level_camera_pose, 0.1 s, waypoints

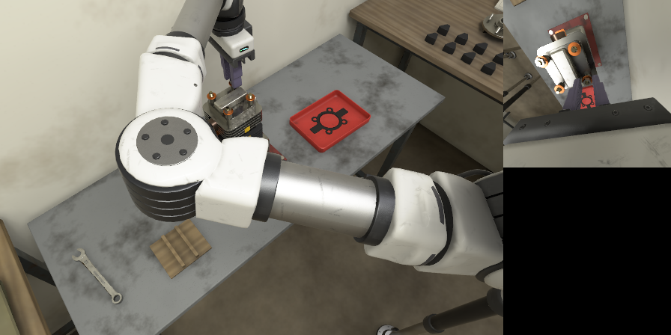R -60 482 544, 0 100 1, -55 -1 84, 21. Base. Camera 1458, -4 84 55, 100 4 0
R485620386500600501445499584021 B500500500

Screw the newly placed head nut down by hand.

R485620386499600501431499572000
